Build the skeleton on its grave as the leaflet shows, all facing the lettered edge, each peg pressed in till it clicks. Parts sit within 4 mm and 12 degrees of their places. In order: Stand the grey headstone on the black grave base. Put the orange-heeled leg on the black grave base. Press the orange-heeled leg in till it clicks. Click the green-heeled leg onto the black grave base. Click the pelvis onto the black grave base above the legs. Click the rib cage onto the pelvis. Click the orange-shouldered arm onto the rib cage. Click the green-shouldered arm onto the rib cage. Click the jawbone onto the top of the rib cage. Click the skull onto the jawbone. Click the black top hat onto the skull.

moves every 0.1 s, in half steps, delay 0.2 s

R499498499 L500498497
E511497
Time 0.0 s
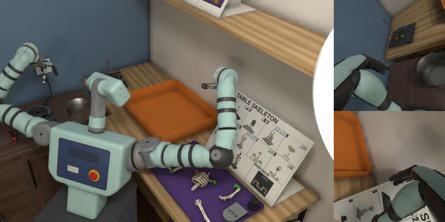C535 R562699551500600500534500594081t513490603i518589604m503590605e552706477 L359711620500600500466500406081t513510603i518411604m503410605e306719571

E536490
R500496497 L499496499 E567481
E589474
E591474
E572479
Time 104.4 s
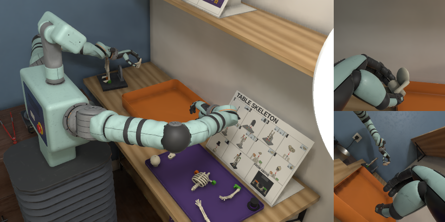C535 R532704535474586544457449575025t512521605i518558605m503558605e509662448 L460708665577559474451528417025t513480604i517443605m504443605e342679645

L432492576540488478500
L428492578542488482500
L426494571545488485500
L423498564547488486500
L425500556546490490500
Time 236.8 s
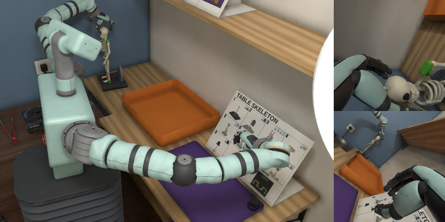C535 R568699481485588545469452582034t513516605i517563605m504563605e515674424 L416679701485595526409497459061t513498605i518424606m504424606e364645620

R524554479483518481500 L523490447
R530568473480524481500 L530490435
R530578473478528482500 L538492428e483492481
R530580476478530485500 L549492426e488494487
R528578480477534486500 L558494426
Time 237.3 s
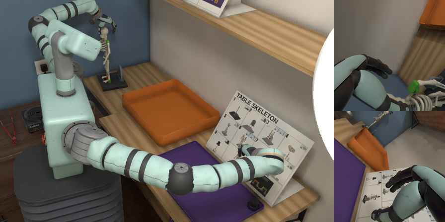C535 R575717475507595529479473594047t513510605i517569605m504569605e512677417 L423678686485595527409497459061t512497605i518424606m504424606e358642614

R525576483475536485500e488524481 L565498428
R520570487477534486500 L569498430
R515558492479530489500 L572498430
R510542496483522491500 L572502430
R504526499492514494500 L573502432
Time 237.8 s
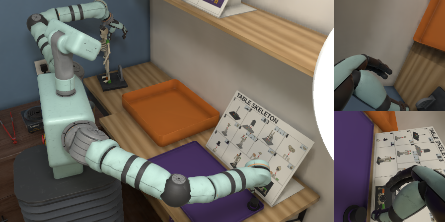C535 R583737470523597503508495600047t513510605i517569605m504569605e510682414 L441677666485595527409497459061t512497605i518424606m504424606e360639614

R499512499494508497500 L573504432
L574506430
R499498499500500500500 L574506433
L576508434
L576510434
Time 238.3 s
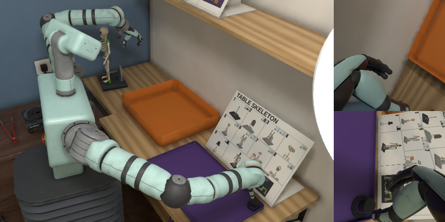C535 R584741470526597496515500599047t513510605i517569605m504569605e510682414 L462679646485595527409497459061t512497605i518424606m504424606e374644625

L576514434e601552543
L576518434
L573524437
L565532444
L552538456
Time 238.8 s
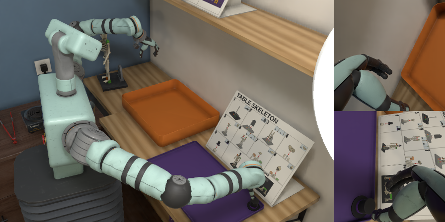C535 R584742470525597496514500599047t513510605i517569605m504569605e510683414 L484685628485595526409497459061t512497605i518424606m504424606e401657635

L534536469
L516528482
L505516493
hold
hold
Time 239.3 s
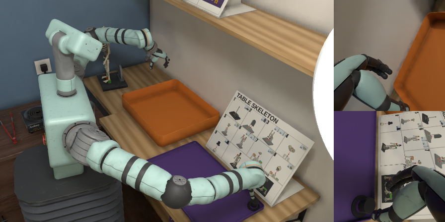C535 R584742470525597497514500599047t513510605i517569605m504569605e509683413 L493693621485595527409497459061t512497605i518424606m504424606e413662635

hold
hold
hold
L497498503
hold
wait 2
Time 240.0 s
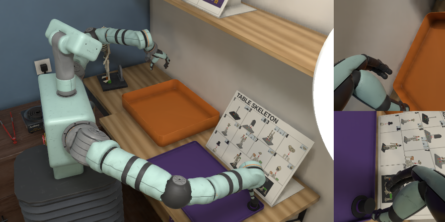C535 R584742470525597497514500599047t513510605i517569605m504569605e509683413 L493694621485595526409497459061t512497605i518424606m504424606e413663635

R501512499
R506528500
R510540499
R513546499499500499500
R510544499
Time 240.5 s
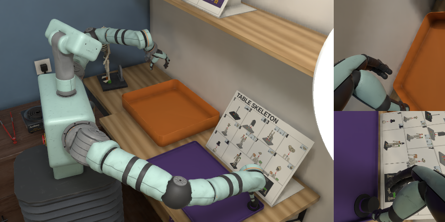C535 R585746470525597497514500599047t513510605i517569605m504569605e510685415 L493694621485595526409497459061t512497605i518424606m504424606e413663635

R507536499
R504522499
R501510499
hold
R497498500
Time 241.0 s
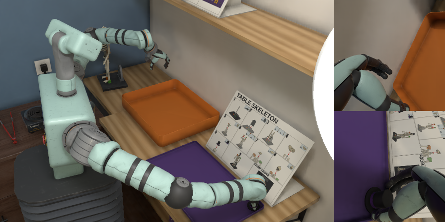C535 R588757470526597496514500599047t513510605i517569605m504569605e511692421 L493694621485595526409497459061t512497605i518424606m504424606e413663635

Rt500505500i500497500m500497500
Rt500507500i500495500m500495500
Ri500495500m500495500
Rt500505500i500495500m500495500
Rt500504500i500495500m500495500
Rt500505500i500495500m500495500
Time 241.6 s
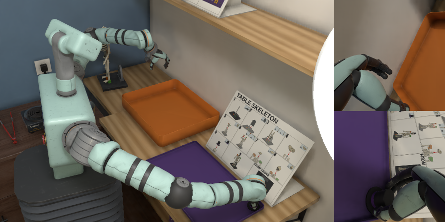C535 R588757470526597496514500599036t513516605i517564605m504565605e511692421 L493694621485595526409497459061t512497605i518424606m504424606e413663635

Rt500505500i500495500m500495500
Rt500505500i500496500m500495500
Rt500500499i500501500m500495500
Rt500505498i500498499m500499499
Rt501512497i500494499m500498499
